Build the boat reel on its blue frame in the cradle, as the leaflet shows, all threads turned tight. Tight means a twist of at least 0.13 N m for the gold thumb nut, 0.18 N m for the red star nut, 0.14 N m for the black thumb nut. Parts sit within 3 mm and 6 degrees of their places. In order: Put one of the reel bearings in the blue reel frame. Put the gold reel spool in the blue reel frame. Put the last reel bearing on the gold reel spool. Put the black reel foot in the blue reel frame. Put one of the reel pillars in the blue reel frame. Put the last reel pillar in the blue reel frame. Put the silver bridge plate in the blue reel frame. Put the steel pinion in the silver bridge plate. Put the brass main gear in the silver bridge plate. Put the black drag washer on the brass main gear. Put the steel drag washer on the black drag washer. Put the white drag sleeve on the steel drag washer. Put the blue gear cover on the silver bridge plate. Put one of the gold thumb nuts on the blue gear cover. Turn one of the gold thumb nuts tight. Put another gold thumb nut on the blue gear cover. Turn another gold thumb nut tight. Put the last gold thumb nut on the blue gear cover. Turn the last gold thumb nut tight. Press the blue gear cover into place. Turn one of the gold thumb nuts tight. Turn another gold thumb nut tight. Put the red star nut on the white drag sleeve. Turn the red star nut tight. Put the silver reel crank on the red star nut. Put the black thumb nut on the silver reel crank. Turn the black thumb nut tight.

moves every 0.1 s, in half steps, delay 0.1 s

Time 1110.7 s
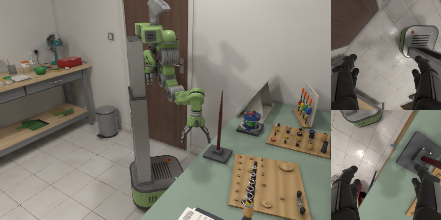C524 R535673535500600499600500497126t518428646i518573647m482572647r482428647e510632603 L452672797500600499522499402126t518574647i518426647m482426647r482574647e479629727

R493508483 B477467528
B473462533
B470458538
B468454542
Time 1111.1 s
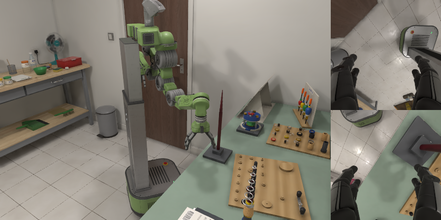C524 R539675524501600500600499504126t518428646i518573647m482572647r482428647e510632594 L437671778500600500529500404126t518574647i518426647m482426647r482574647e471629715

B466450545
B463446548
B461443551
B459440553
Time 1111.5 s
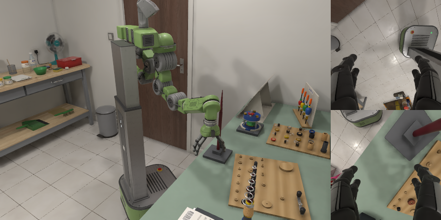C524 R550674511501600500598499518126t518428646i518573647m482572647r482428647e511632577 L414671750500600500542500409126t518574647i518426647m482426647r482574647e457629692

B458439554
B458438555
B458438555
B458438555
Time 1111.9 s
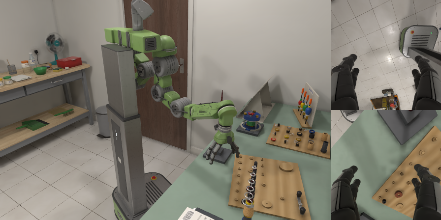C524 R565674496501600500594499533126t518428646i518573647m482572647r482428647e516632556 L393671711500600500556500417126t518574647i518426647m482426647r482574647e445629661

B459439554
B460441553
B462444550
B463447548
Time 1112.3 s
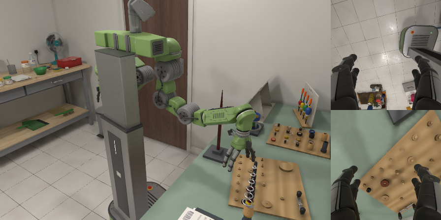C524 R584674484500600501587499549126t518428646i518573647m482572647r482428647e527632531 L377671665500600500569500428126t518574647i518426647m482426647r482574647e436629621

B466450545
B468455541
B471459536
B474464532
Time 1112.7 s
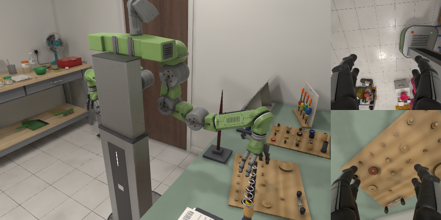C524 R597674478500600501581499558126t518428646i518573647m482572647r482428647e534632520 L372671635500600500577500436126t518574647i518426647m482426647r482574647e435629601

B479470527
B483476522
B487482517
B491488512
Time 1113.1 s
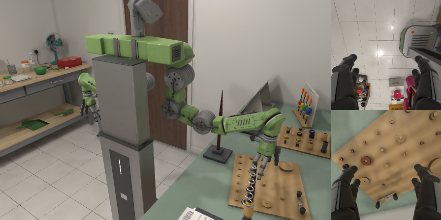C524 R607674474500600501577499564126t518428646i518573647m482572647r482428647e541632510 L370671613500600500582500442126t518574647i518426647m482426647r482574647e436629581

B495494506
hold
hold
hold
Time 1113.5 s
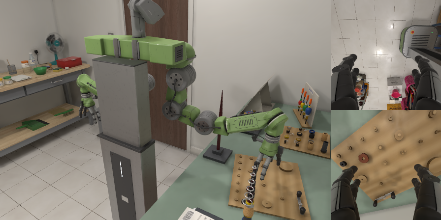C524 R607674474500600501576499565126t518428646i518573647m482572647r482428647e542632509 L369671611500600500582500443126t518574647i518426647m482426647r482574647e436629579

hold
hold
hold
hold
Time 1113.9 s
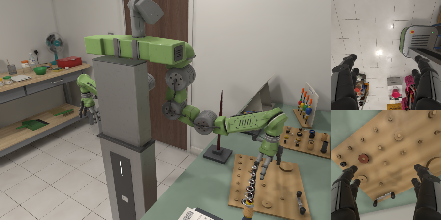C524 R608674474500600500576499565126t518428646i518573647m482572647r482428647e542632509 L369671611500600500582500443126t518574647i518426647m482426647r482574647e436629579

hold
R508492488500494500500
R522488473500488500500
R544496446500476500500
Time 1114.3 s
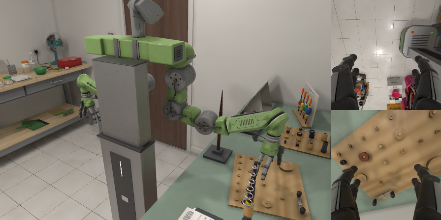C524 R610673471500600501573499568126t518428646i518573647m482572647r482428647e545631507 L369671611500600500582500443126t518574647i518426647m482426647r482574647e436629579

R563508422498466499500
R575514405498460499500
R581516399498458499500
R579518403499458497500
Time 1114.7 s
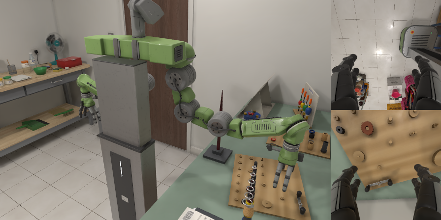C524 R622675456499600501556500583126t518428646i518573647m482572647r482428647e557628498 L369671611500600500582500443126t518574647i518426647m482426647r482574647e436629579

R572520413497462496500
R551526436497472496500
R532530458495482496500
R514524480497490496500
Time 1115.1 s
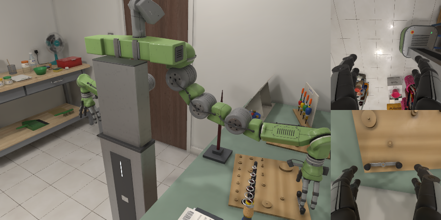C524 R636681440499600502535499594126t518428646i518573647m482572647r482428647e572618484 L369671610500600500582500443126t518574647i518426647m482426647r482574647e436629579

hold
hold
hold
R499498502498500499500
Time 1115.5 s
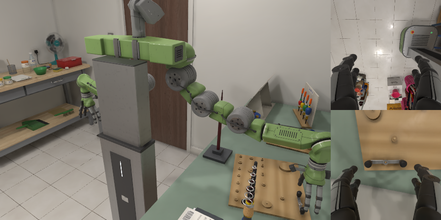C524 R637683438500600501532499595126t518428646i518573647m482572647r482428647e574616482 L369671611500600500582500443126t518574647i518426647m482426647r482574647e436629579

R500500500
R499508502
R497516501
R496526503
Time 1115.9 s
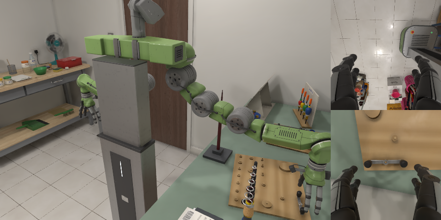C524 R637685439500600500532500595126t518428646i518573647m482572647r482428647e574617482 L369671611500600500582500443126t518574647i518426647m482426647r482574647e436629579

R496532503
R496526503
R497514501498498499500t500503500i500497500m500497500r500502500
Rt500509500i500492500m500492500r500508500
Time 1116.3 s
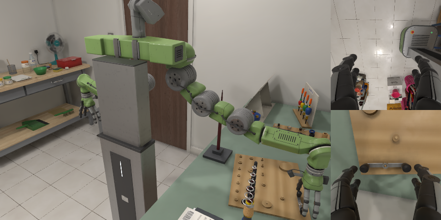C524 R637690439500600500532500595126t518428646i518573647m482572647r482428647e574618482 L369671611500600500582500443126t518574647i518426647m482426647r482574647e436629579

Rt500512500i500488500m500488500r500511500
R499498502t500511500i500489500m500489500r500510500
Rt500500501i500499501m500499501r500500501
Rt500502502i500492503m500495502r500504502
